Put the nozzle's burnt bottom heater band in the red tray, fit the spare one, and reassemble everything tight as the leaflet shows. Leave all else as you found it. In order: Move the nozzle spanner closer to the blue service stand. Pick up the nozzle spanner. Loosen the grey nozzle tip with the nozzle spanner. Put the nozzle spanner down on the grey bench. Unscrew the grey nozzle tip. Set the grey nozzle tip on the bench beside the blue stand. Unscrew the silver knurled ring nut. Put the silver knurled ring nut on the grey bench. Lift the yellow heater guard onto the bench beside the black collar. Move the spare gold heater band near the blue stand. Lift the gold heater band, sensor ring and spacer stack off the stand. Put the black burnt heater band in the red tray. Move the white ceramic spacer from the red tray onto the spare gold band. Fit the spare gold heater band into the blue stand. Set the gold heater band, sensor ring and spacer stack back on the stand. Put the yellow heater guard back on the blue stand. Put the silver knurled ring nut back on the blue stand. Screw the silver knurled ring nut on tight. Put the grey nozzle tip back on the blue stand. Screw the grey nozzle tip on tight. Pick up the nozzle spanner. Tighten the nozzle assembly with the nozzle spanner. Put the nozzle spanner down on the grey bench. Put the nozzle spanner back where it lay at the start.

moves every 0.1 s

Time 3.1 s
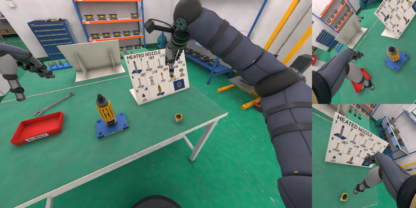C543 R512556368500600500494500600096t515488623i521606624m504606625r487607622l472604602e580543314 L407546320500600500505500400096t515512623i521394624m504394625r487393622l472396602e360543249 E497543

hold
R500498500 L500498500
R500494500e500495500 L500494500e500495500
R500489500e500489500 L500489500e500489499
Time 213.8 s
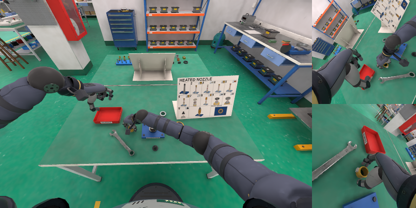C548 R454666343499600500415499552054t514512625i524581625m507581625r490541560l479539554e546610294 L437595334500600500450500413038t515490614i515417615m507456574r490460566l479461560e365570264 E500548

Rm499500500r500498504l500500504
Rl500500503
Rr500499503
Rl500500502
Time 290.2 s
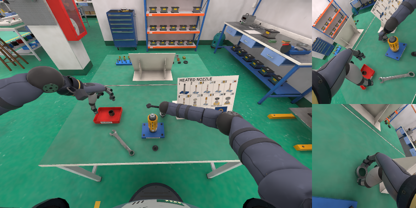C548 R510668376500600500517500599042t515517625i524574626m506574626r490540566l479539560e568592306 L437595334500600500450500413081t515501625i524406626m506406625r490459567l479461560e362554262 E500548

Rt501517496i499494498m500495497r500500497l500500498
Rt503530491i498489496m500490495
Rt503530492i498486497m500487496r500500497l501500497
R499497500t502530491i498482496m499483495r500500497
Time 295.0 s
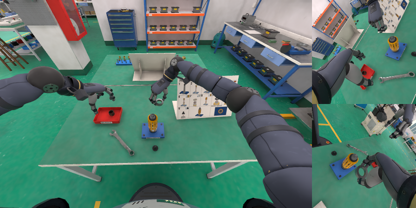C548 R501617359499600500414499449040t515519624i524574625m506573625r490542556l478542551e570569314 L437595334500600500450500413081t515501625i524406626m506406625r490459567l479461560e362554262 E500548

R496499493500482499500
R496499493500482500500
R496500492500482500500
R496500492500482500500
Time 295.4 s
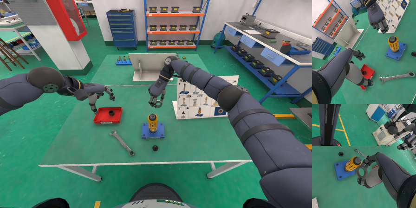C548 R499617356500600500431500428040t515519624i524574625m506573625r490542556l478542551e563568315 L437595334500600500450500413081t515501625i524406626m506406625r490459567l479461560e362554262 E500548

R496500492500482500500
R496499492500482499500e482493503
R496499492500482499500
R496499493500482500500
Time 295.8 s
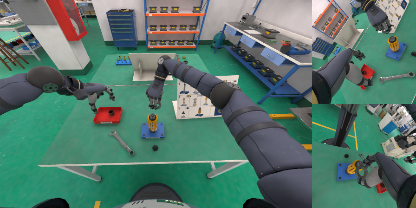C548 R498616352500600500453500412040t515519624i524574625m506573625r490542556l478542551e555566316 L437595334500600500450500413081t515501625i524406626m506406625r490459567l479461560e362554262 E500548

R496500493499482500500
R496500492499482500500
R496500492500482500500
R496500492501482499500
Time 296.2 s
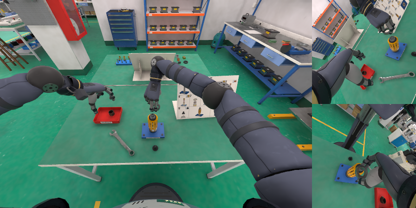C548 R496617349500600499478499402040t515519624i524574625m506573625r490542556l478542551e548566316 L437595334500600500450500413081t515501625i524406626m506406625r490459567l479461560e362554262 E500548

R496499492500482499500e486493499
R496499492500482500500e488489500
R496499493500483500500e488490500
R496500492500482500500
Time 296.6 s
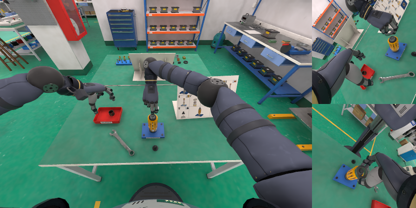C548 R494617346500600500504500400040t515519624i524574625m506573625r490542556l478542551e543562316 L437595334500600500450500413081t515501625i524406626m506406625r490459567l479461560e362554262 E500548

R496499492500482500500
R496499492500482500500
R497499492500483499500
R497500493500484499500e492493499
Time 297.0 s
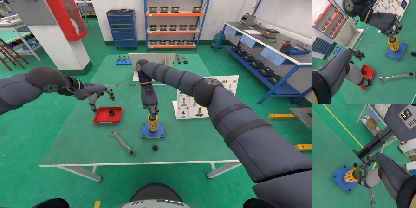C548 R492617343501600500530499405040t515519624i524574625m506573625r490542556l478542551e539562316 L437595334500600500450500413081t515501625i524406626m506406625r490459567l479461560e362554262 E500548

R497502494500487500500e493493500
R498505496500491500500
R499506498500495500500
hold
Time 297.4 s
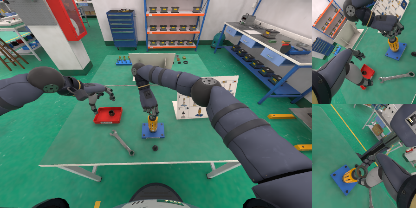C548 R492619342501600500541500409040t515519624i524574625m506573625r490542556l478542551e537561315 L437596334500600500450500413081t515501625i524406626m506406625r490459567l479461560e362554262 E500548

hold
hold
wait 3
R499503499
R499507498
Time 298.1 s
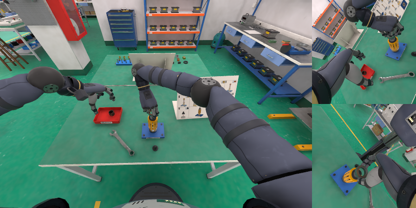C548 R491620341501600500541500409040t515519624i524574625m506573625r490542556l478542551e537561315 L437595334500600500450500413081t515501625i524406626m506406625r490459567l479461560e362554262 E500548

R499509498
R500508499
R500507500
R500507500
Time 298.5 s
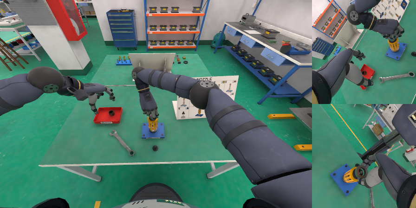C548 R491624341501600500541499409040t515519624i524574625m506573625r490542556l478542551e536563315 L437595334500600500450500413081t515501625i524406626m506406625r490459567l479461560e362554262 E500548

R500508500
R500508500500504500500
R500505500500521501500
R501501499500541501500e530506505
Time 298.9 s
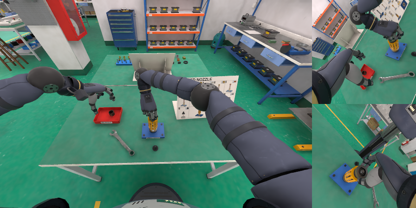C548 R491626341500600500521500402040t515519624i524574625m506573625r490542556l478542551e538566315 L437596334500600500450500413081t515501625i524406626m506406625r490459567l479461560e363554263 E500548

R501501499500551500500
R501501499500553500500
R500501499500553501500e555507499
R500501499500553501500
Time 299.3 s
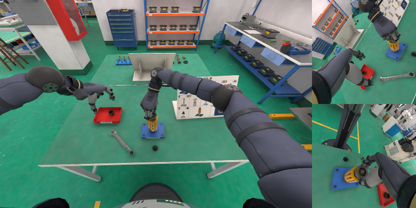C548 R491626341501600500448501415040t514519624i524573625m506573625r490542556l478542551e557568316 L437595334500600500450500413081t515501625i524406626m506406625r490459567l479461560e362554262 E500548

R501501499500553501500
R500501499499553501500e554500488
R500501499499554501500
R500501498500552501500e541481489
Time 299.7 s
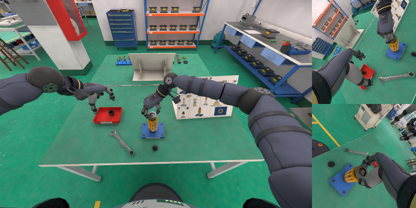C548 R491626342500600500403500476040t514519624i524573625m506573625r490542556l478542551e578568312 L437595334500600500450500413081t515501625i524406626m506406625r490459567l479461560e362554262 E500548

R500500498500545501500
R500501498500538500500
R499501498500534500500e509475498
R499501498500532501500e501473501
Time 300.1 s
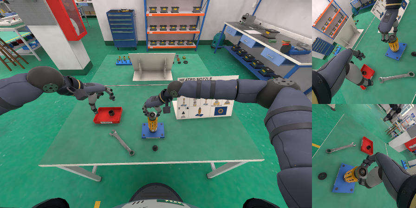C548 R491626342500600500405500530040t513519624i524573625m506573625r490542556l478542551e587558310 L437595334500600500450500413081t515501625i524406626m506406625r490459567l479461560e362554262 E500548

R499501498500531501500
R499501498500530500500t506532491
R499501498500533500500
R499501498500540500500
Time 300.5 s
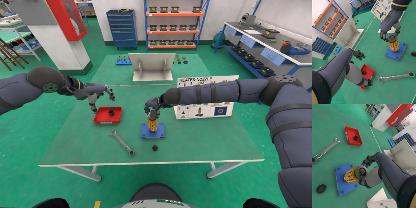C548 R491626342500600500424500565040t513519624i524573625m506573625r490542556l478542551e586555310 L437595334500600500450500413081t515501625i524406626m506406625r490459567l479461560e362554262 E500548

R499501498500546500500
R498501498500550500500e471516510
R498501498500552500500
R498501499500553500500e454512511
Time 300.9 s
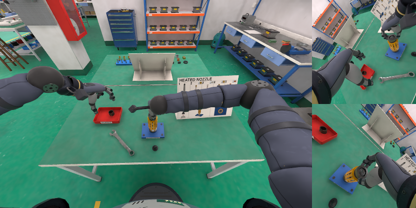C548 R491626342499600500494500600040t514519624i524573625m506573625r490542556l478542551e575562313 L437595334500600500450500413081t515501625i524406626m506406625r490459567l479461560e362554263 E500548

R498501499500553499500
R498500499500553499500
R498501499500553499500e452508503
R498501499500553499500e453489503
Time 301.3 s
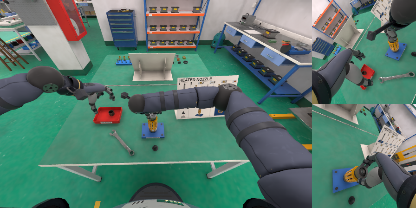C548 R491626341500600500566500575040t514519624i524574625m506573625r490542556l478542551e556567316 L437595334500600500450500413081t515501625i524406626m506406625r490459567l479461560e362555263 E500548

R498500499500548499500t506532491i498483496e458481502
R498496499500530499500
R499493500500511500500e491490500
Re497491501 Le501500498
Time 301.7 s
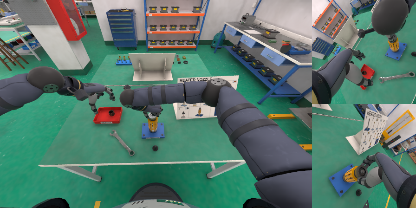C548 R492626341500600500588500547040t515519625i524574626m506573625r490542556l478542551e546563316 L437596334500600500450500413081t515501625i524406626m506406625r490459567l479461560e362555262 E500548

R499494500
hold
hold
R499497500
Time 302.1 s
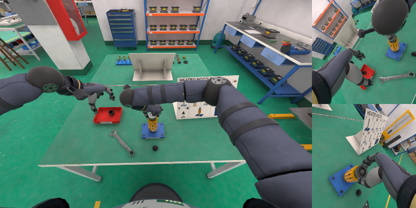C548 R491626341500600500588500547040t515519625i524574626m506573625r490542556l478542551e546561316 L437595334500600500450500413081t515501625i524406626m506406625r490459567l479461560e362555262 E500548

R499499500t503524494i498486497m500488496
R499500500t501508499i499495499m500496499
Rt500499500i500501500m500501500
Rt500498500i500502500m500502500
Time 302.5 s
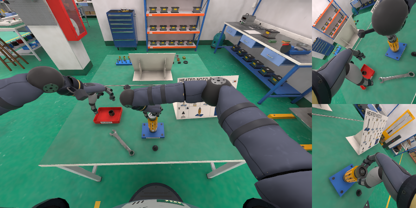C548 R491626341500600500588500547043t515517625i523576626m506575626r490542556l478542551e546561317 L437595334500600500450500413081t515501625i524406626m506406625r490459567l479461560e362555263 E500548

Rt500497500i500503500m500503500
Rt500496500i500504500m500504500
Rt500494500i500506500m500507500r500500503l500498504
Rt500496500i500503500m500504500r500499504l500499503
